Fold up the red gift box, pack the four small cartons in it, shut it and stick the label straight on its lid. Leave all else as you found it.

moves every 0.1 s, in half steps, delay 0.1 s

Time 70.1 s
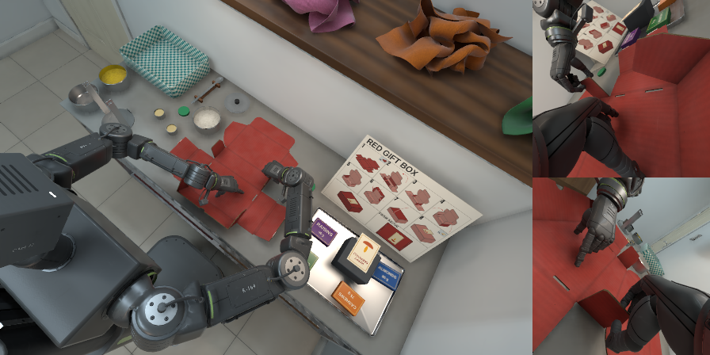C565 R524727356502598521420489559006t514520591i516542592m505536562r491534556l482532550e528673264 L486738340500600500401500484062t511512603i512411604m505463563r492466556l482467551e394689367

Rt500505500l500501500 Lt503497501i502500500
Rt500505500 Lt504496501
Rt500505500 Lt504496502
Rt500505500
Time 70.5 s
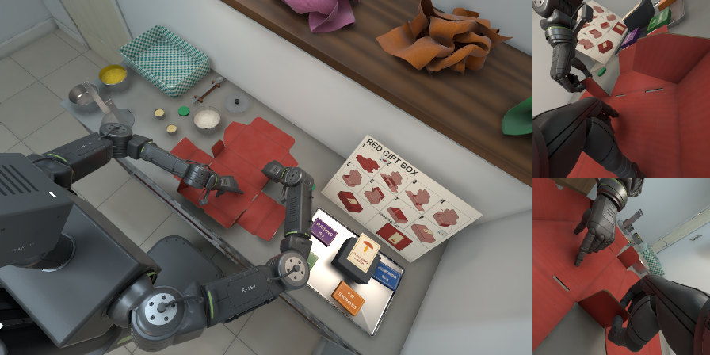C565 R524727356502598521420489559001t514526591i516542591m505536562r491534556l482533550e528673264 L486738341500600500401501484063t512512602i512412604m505463563r492466556l482467551e394689367

Rt500506500 Lt504495502
Rt500503499i500498499
R499498498t501506496i501494496m500500498r500500498l501500498 Lt504495502i502499500
R494494495502500499500t501510494i502491494m500500497 Lt504494502
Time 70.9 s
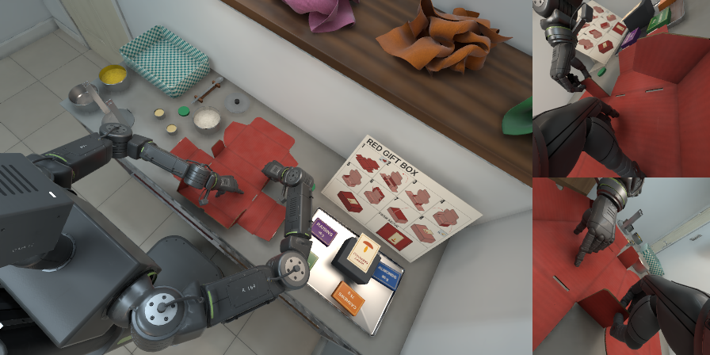C565 R524727356502598521420489559000t515529591i517541591m505537562r491534555l482533549e528673264 L486738341500600500401500484062t512512603i513411604m505463563r492466556l482467551e394689367

R489490489503500498500r500500497e509490483 Lt505494502
R483484478506500495500t501512494i501491494m500500497l501500498
R478480469508500494500i502491494r500500498
R473480463509498493500m500500497r500500498l500500498
